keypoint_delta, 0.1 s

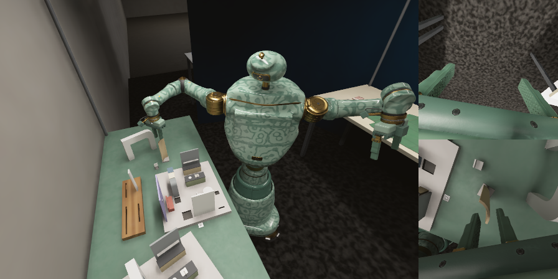R -332 718 962, 1 100 -1, -87 1 49, 28. L 639 541 581, 11 97 -23, 91 0 42, 110. Base. Camera 908, -3 62 79, 100 5 0

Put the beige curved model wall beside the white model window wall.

R502514501498501500498500499 L500500500 B500500500
